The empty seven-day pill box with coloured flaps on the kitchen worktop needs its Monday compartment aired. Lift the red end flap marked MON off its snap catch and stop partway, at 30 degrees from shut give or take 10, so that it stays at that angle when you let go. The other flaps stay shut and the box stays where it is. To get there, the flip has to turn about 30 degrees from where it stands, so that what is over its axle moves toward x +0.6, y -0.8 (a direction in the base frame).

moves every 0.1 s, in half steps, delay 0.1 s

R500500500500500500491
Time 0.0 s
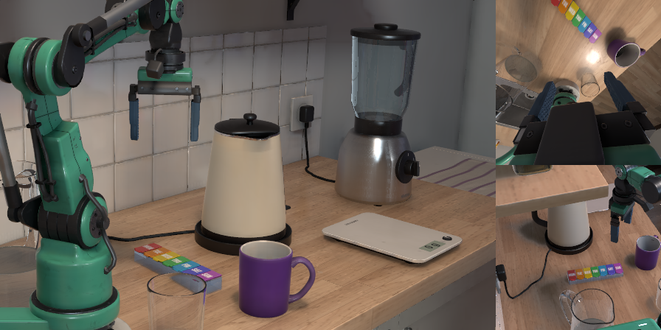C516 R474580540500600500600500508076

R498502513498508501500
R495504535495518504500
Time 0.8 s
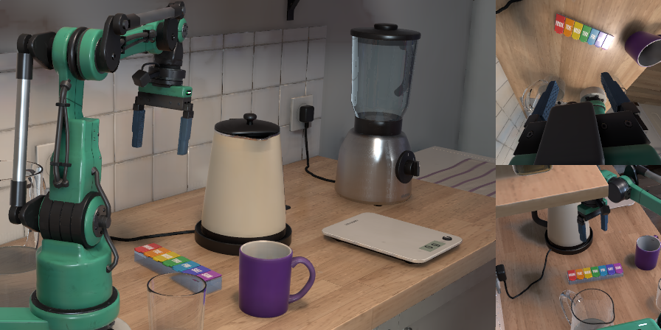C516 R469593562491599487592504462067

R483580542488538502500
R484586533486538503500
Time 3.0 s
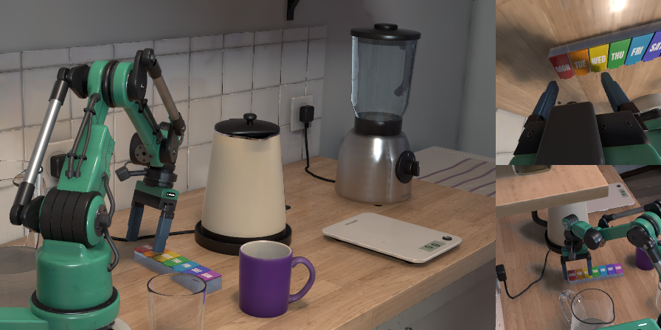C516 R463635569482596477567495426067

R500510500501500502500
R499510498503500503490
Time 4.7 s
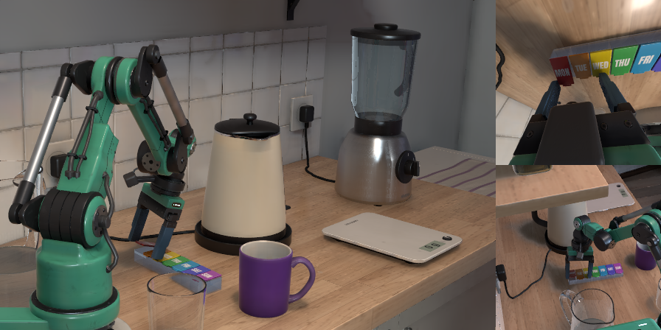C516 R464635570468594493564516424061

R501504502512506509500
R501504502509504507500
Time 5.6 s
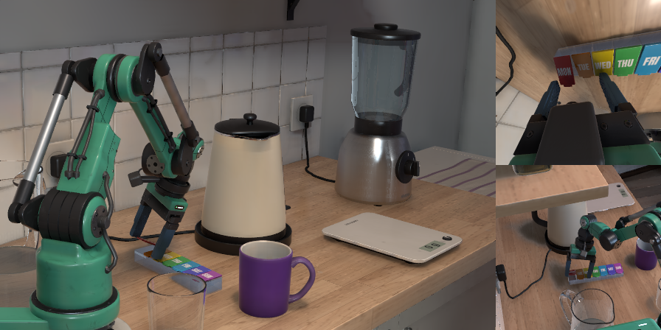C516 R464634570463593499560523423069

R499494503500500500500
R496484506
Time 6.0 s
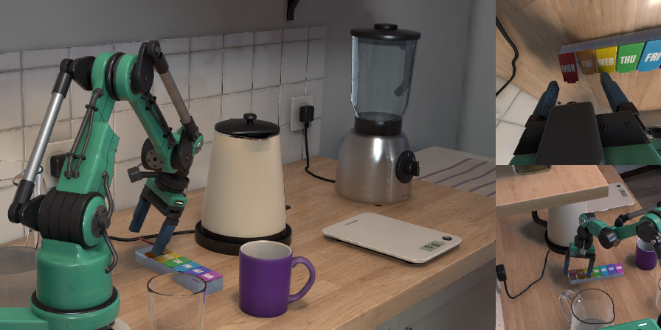C516 R463632571464593499560523423065

R501446510
R507432508
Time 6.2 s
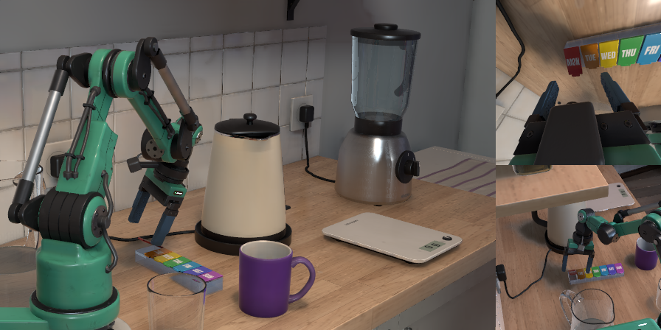C516 R463627572464593499560523423075

R510428505
R510436499
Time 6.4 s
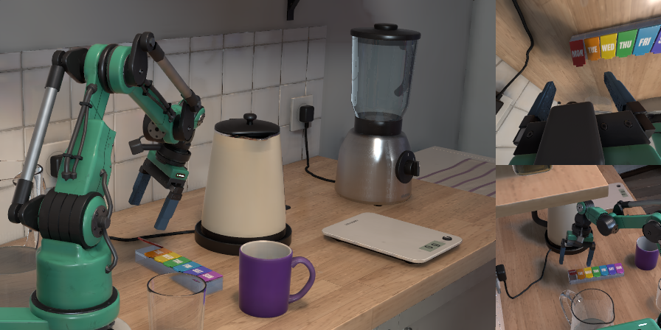C516 R464618573464593499560523423076

R508450493
R504470492
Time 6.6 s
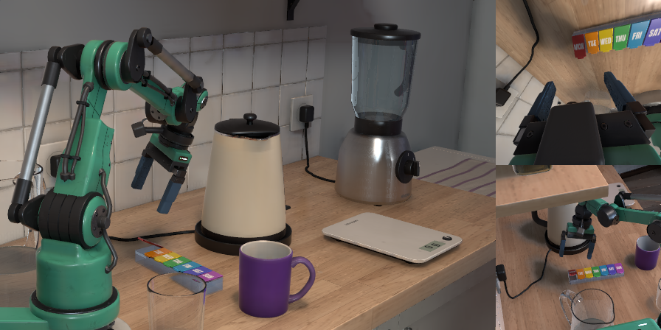C516 R465612572464593499560523423076

hold
R500500500
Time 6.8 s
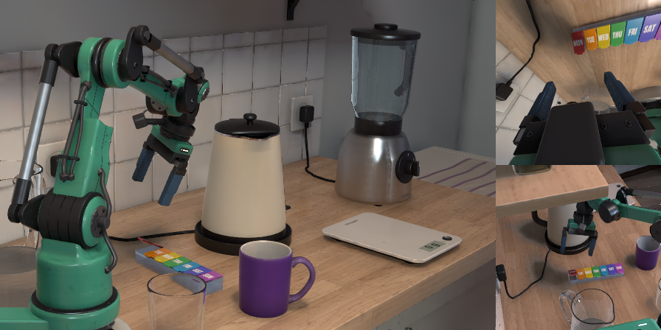C516 R465611572464593499560523423076

hold
hold
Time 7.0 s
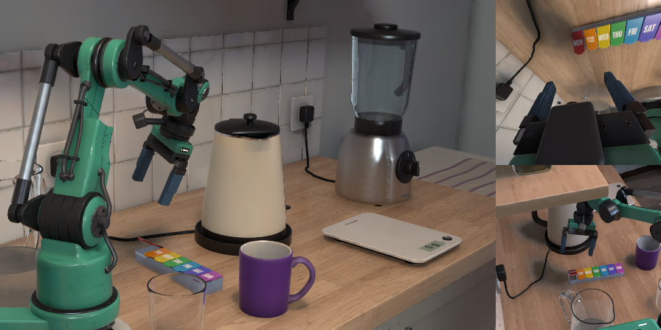C516 R465611572464593499560523423076

hold
hold
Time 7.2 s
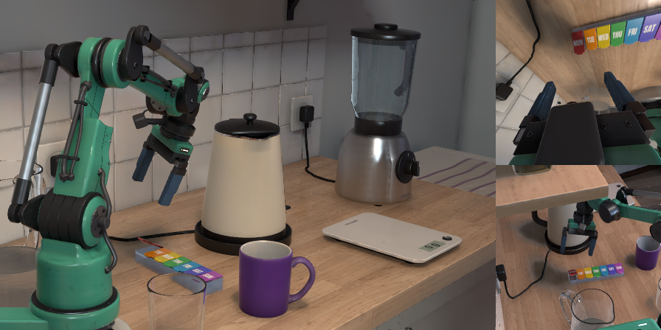C516 R465611572464593499560523423076

hold
hold
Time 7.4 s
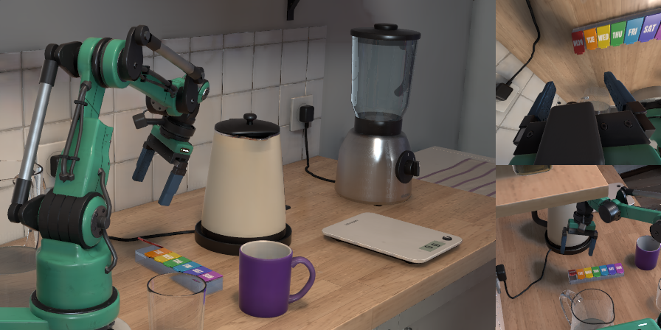C516 R465611572464593499560523423076

hold
hold
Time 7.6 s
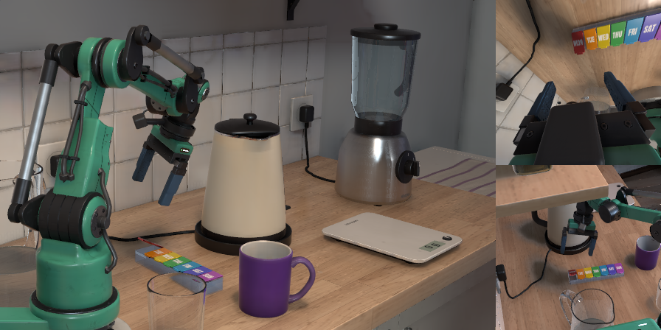C516 R465611572464593499560523423076

done
